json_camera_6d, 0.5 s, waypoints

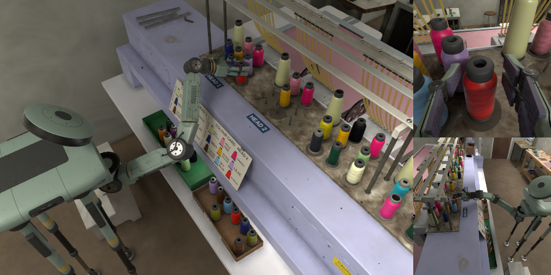R 164 -326 1621, 91 -8 41, 35 69 -64, 57. Base. Camera 1561, -7 -66 -75
{"arm": {"position": [0.164, -0.326, 1.621], "rotation": [0.236, -0.720, -0.652, 0.349, 0.689, -0.635], "gripper": 0.057}, "base": [0.000, 0.000, 0.000]}

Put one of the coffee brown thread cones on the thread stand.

{"arm": {"position": [0.139, -0.325, 1.608], "rotation": [0.237, -0.721, -0.651, 0.350, 0.689, -0.635], "gripper": 0.057}, "base": [0.000, 0.000, 0.000]}
